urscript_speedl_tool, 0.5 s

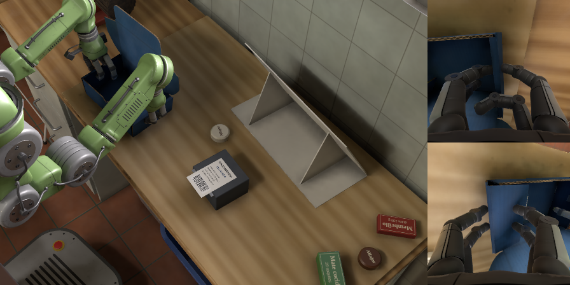R -205 1212 978, -21 95 25, -66 -33 68, 42, tips 19 -25 147, 18 32 146, -18 33 147, -18 -25 147. L -362 1238 1154, 9 99 -6, -62 10 78, 4, tips 19 9 140, 18 -11 135, -18 -41 146, -18 -23 93. Base. Camera 1298, 0 82 58, 100 0 0

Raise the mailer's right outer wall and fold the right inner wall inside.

speedl(in_tool([-0.001, 0.000, 0.001, 0.00, 0.00, 0.00]), a=5) # right
rq_move(201) # right
set_thumb([-0.003, 0.006, -0.002]) # right
set_index([0.000, 0.000, 0.000]) # right
set_middle([0.000, -0.001, -0.004]) # right
set_ring([0.000, 0.005, -0.004]) # right
speedl(in_tool([-0.001, 0.001, 0.001, 0.00, 0.01, 0.00]), a=5) # left
rq_move(255) # left
set_thumb([0.000, 0.000, 0.000]) # left
set_index([0.000, 0.000, 0.000]) # left
set_middle([0.000, 0.000, 0.000]) # left
set_ring([0.000, 0.000, 0.000]) # left
set_base([0.001, 0.000, 0.000])
